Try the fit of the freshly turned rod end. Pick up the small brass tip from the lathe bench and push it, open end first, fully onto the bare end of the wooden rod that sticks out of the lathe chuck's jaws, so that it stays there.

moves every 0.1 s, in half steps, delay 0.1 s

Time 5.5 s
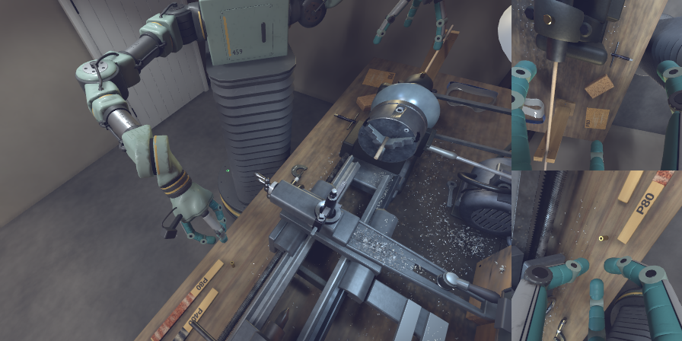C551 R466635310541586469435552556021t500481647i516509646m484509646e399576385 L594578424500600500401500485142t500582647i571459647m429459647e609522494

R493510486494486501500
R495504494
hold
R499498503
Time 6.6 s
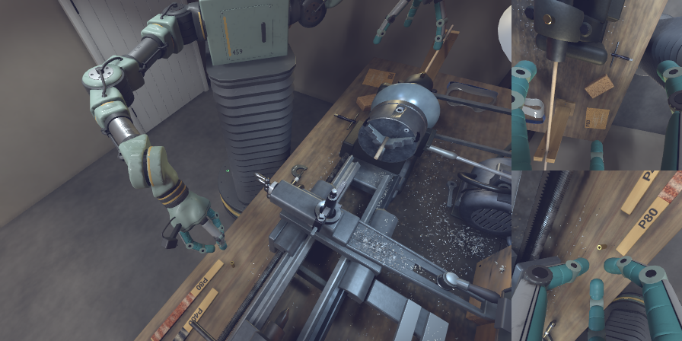C551 R466637307543585469431553549021t500481647i516509646m484509646e401579384 L594578424500600500401500485142t500582647i571459647m429459647e609522494

hold
hold
R500508500493500490500
R502518495486498480500
R504530491481498471500
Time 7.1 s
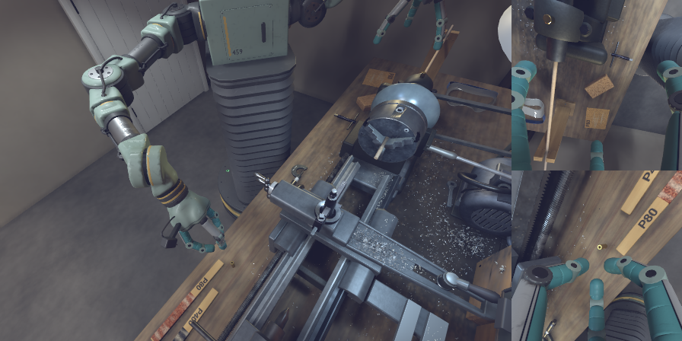C551 R466637307543585469431553549021t500481647i516509646m484509646e401579384 L594578424500600500401500485142t500582647i571459647m429459647e609522494

R507530487477498467500
R507532487475500463500
R509534487473500464500
R510534488473500464500
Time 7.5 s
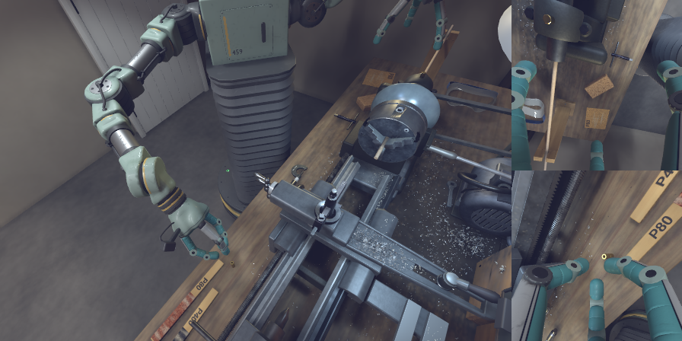C551 R467642304558571460442570541021t500481647i516509646m484509646e395590387 L594578424500600500401500485142t500582647i571459647m429459647e609522494

R510534488473500464500
R508530489477500467500
R507524492482502473500
R506516495486502480500
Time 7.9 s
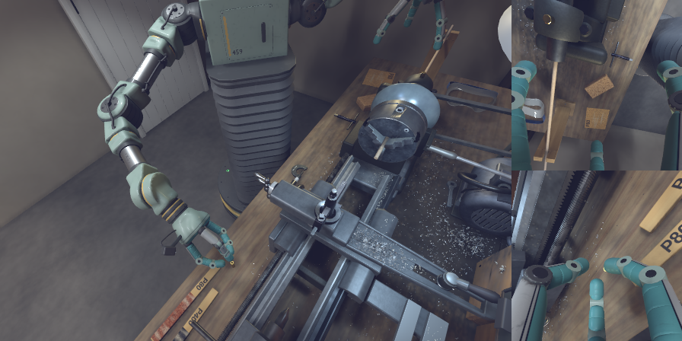C551 R470648302571551451458586529021t500481647i516509646m484509646e394606391 L594578424500600500401500485142t500582647i571459647m429459647e609522494

R505510497489502487500
R504504500494500492500
hold
R499498503
